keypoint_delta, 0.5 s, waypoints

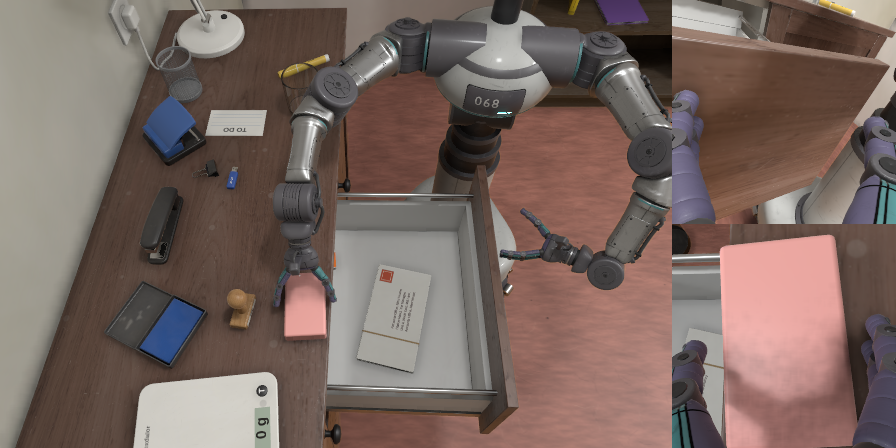R -92 802 355, 2 79 -62, -100 0 -2, 83, tips 0 -49 96, 8 48 97, -8 48 97. L 312 876 517, -85 7 52, 50 -20 84, 83, tips 0 50 96, 8 -49 97, -8 -49 97. Camera 1054, -4 85 53, 100 5 0

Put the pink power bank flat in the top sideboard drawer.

R500512499484501500515500501t500509500i500490500m500490500 L500500500
